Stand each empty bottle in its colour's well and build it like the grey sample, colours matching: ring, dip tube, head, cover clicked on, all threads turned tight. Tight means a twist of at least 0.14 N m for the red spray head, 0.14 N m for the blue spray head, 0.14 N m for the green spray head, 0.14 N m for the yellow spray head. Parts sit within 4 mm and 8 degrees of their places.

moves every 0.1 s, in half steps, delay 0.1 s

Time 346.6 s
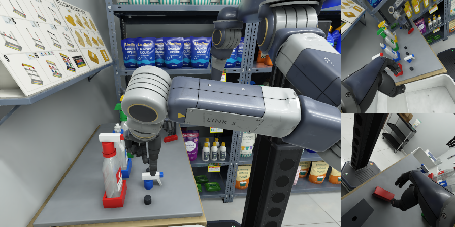C521 R495621487501600496538496408040t515519624i524574626m507575625r490540566l479539559e555565503 L485571344500600500529500404038t515480624i523427625m506427625r490459566l479461560e563530303

R517520512506488502500
R507510505
hold
R502498501
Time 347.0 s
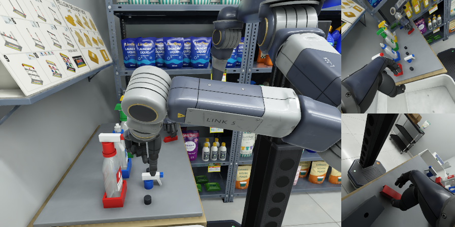C521 R498625489500600500545500411040t515519624i524574626m507575625r490540566l479539559e556565502 L485571344500600500529500404038t515480624i523427625m506427625r490459566l479461560e563530303

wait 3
R501500503
L503500503
hold
hold
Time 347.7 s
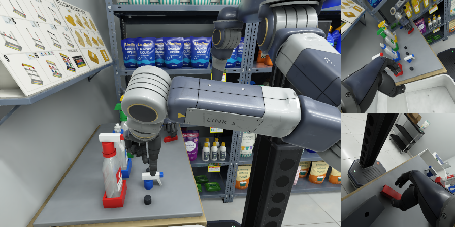C521 R498625490500600500544500410040t515519624i524574626m507575625r490540566l479539559e556565502 L485571344500600500529500404038t515480624i523427625m506427625r490459566l479461560e563530303

hold
R504518502502500501500t500506500i500494500m500495500
R504536502
R504534502t500506500i500493500m500495500
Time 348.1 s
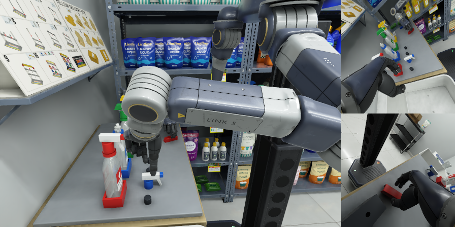C521 R498627490499600500544500410035t515522625i524571626m507572625r490540566l479539559e556565502 L485571344500600500529500404038t515480624i523427625m506427625r490459566l479461560e563530303

R502520501t500505500i500493500m500495500
Rt500505500i500493500m500495500 L502498501
R502502501t500505500i500493500m500495500
Rt501500500i500498499m500495500
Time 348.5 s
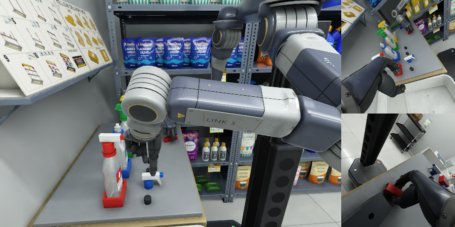C521 R498631490499600500545501410023t515527625i524564626m507566625r490540566l479539559e555565502 L485571344500600500529500404038t515480624i523427625m506427625r490459566l479461560e563530303

Rt500502500i500496499m500499500
Rt501507498i499494498m499499499r500500499
Rt501512497i499493498m499497498r500500497l500500498
Rt501515496i498492498m500495498
Rr500500497l501500497
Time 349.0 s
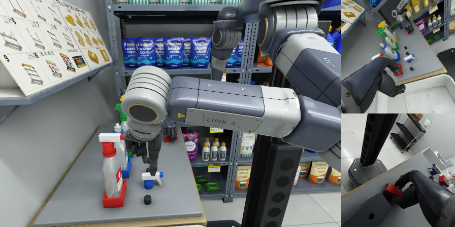C521 R498632490499600500544501410021t515527625i524563626m506564625r490540565l479539558e555565502 L485571344500600500529500404038t515480624i523427625m506427625r490459566l479461560e563530303

R503496499r500500497
R501480494t502513497l501501498
R496464483498502499500i499491497m499495498r500500497l500500498
R486456461498506499500
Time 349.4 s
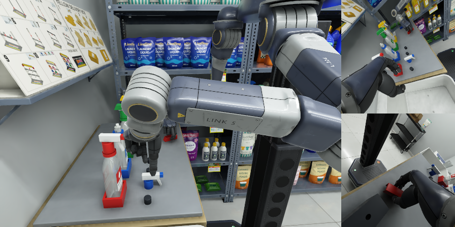C521 R497629489499600500544500410021t514528624i524563626m507564625r490540562l479540555e556565502 L485571344500600500529500404038t515480624i523427625m506427625r490459566l479461560e563530303

R477454438496510498500r500501497l500500498e489500495
R471452425496512498500e484498497
R471450420496512498500i499492498r500501497l500501498
R473448416494510499500
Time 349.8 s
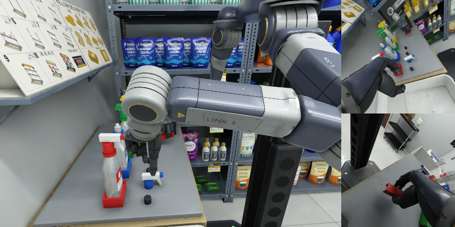C521 R492618475501600498537498407021t514527625i524562626m506564625r490541559l479540553e554565501 L485571344500600500529500404038t515480624i523427625m506427625r490459566l479461560e563530303

R473446416494512499500
R471444420494512498500r500501499l500501499
R471444420494512498500
R471444420494512499500
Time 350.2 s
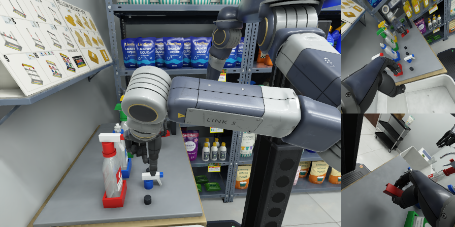C521 R485607456502600495529494405021t514527625i525562626m506564625r490542557l478541551e547565499 L485571344500600500529500404038t515480624i523427625m506427625r490459566l479461560e563530303

R473444421494512499500r500501499
R472444423494512499500
R470442422494512499500
R469442421494512499500e443478495
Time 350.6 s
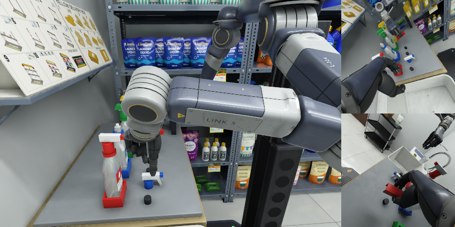C521 R478594438502600490521490403021t514527625i525562626m506564625r490543556l478541551e538562498 L485571344500600500529500404038t515480624i523427625m506427625r490459566l479461560e563530303

R468442423494512499500
R467444425496512500500
R467444425496512500500
R467444425494512499500
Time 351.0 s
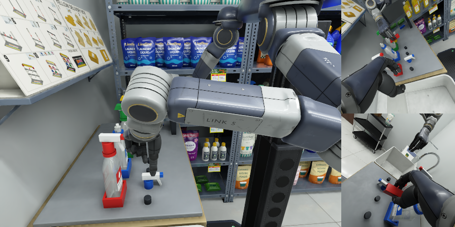C521 R471582421502599487512487402021t514527625i525562626m506564625r490543556l478541551e525557495 L485571344500600500529500404038t515480624i523427625m506427625r490459566l479461560e563530303

R465444424493512501500
R461446424493512501500
R458448425494512499500
R455452426496512500500
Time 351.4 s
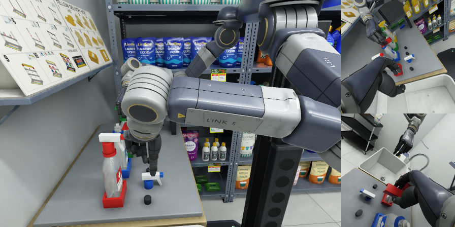C521 R462570403502598483503483402021t514527625i525562626m506564625r490543556l478541551e512550488 L485571344500600500529500404038t515480624i523427625m506427625r490459566l479461560e563530303

R455456428495512502500
R453466436495512502500e460456457
R458478447495510502500
R466494463496506500500
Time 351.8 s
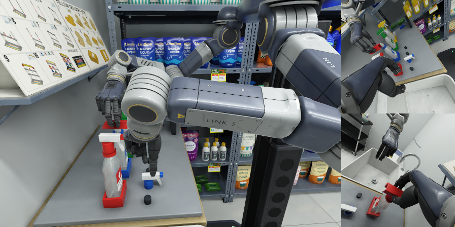C521 R451561387500598480494480402021t514527625i525562626m506564625r490543556l478541551e502540477 L485571344500600500529500404038t515480624i523427625m506427625r490459566l479461560e563530303

R477506477497504501500
R489506491
R497502501499502502500
hold
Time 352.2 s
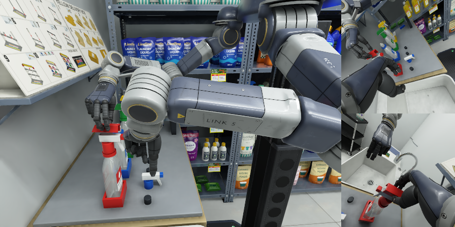C521 R447562382499598478492478403021t514527625i525562626m506564625r490543556l478541551e499537472 L485571344500600500529500404038t515480624i523427625m506427625r490459566l479461560e563530303

hold
hold
hold
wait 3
R504504506497502497500i498491497m500496499l500501500
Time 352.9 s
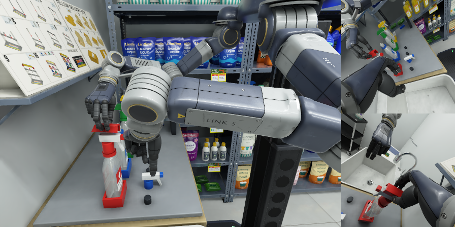C521 R446562383499598478492478403021t514527625i525562626m506564625r490543556l478541551e500537472 L485571344500600500529500404038t515480624i523427625m506427625r490459566l479461560e563530303

R505508509
R503510508497502497500
R503508503
R503504499
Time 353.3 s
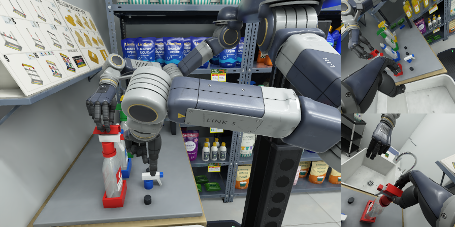C521 R447564383501597476490476403021t514527625i524562626m506564625r490543556l478542551e501538473 L485571344500600500529500404038t515480624i523427625m506427625r490459566l479461560e563530303

R502500494502500501500
R501500492513500501500
R503500493524500500500
R503500493529500499500
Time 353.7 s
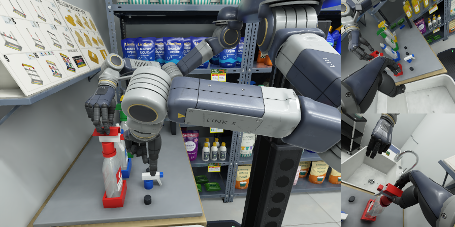C521 R447565382501598483490483402021t514527625i524562626m506564625r490543556l478542551e500537471 L485571344500600500529500404038t515480624i523427625m506427625r490459566l479461560e563530303

R502502494529500499500
R503508499518500499500
R503512503
R502516505
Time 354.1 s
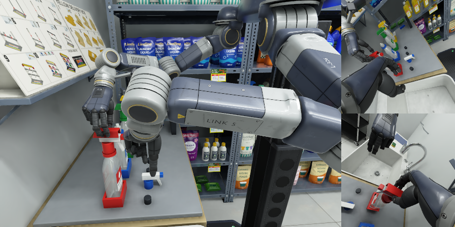C521 R447567381502600499490499401021t514527625i524562626m506564625r490543556l478542551e496530465 L485571344500600500529500404038t515480624i523427625m506427625r490459566l479461560e563530303

R502514505
R503508503
hold
hold
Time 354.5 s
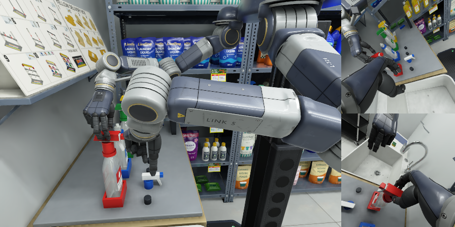C521 R446569382502600499490499401021t514527625i524562626m506564625r490543556l478542551e497531465 L485571344500600500529500404038t515480624i523427625m506427625r490459566l479461560e563530303

hold
hold
R503500503t503517495i498490497m500494498
R503504503t504528490i497484494m500489495r500500501l501499501
R503512503t506537484i497479492m499484493
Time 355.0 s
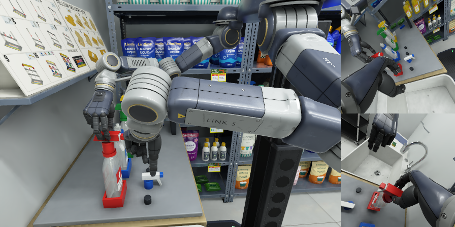C521 R447569381502600499490499401020t514527625i524562626m506564625r490543556l478542551e497531465 L485571344500600500529500404038t515480624i523427625m506427625r490459566l479461560e563530303

R503520503l501500500
R503528503t506537484r499500499
R503532503i495479491m499484493
R503534503t505536484i494480492
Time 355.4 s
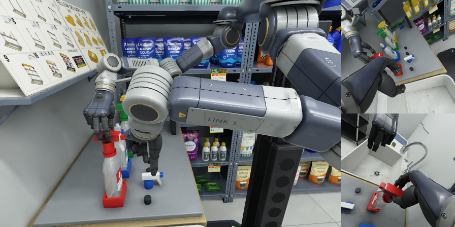C521 R447570381501600498490498401019t515529624i526562626m507563625r490543557l478542551e497531464 L485571344500600500529500404038t515480624i523427625m506427625r490459566l479461560e563530303

R502532505
R500518504
R500504504
R503496503
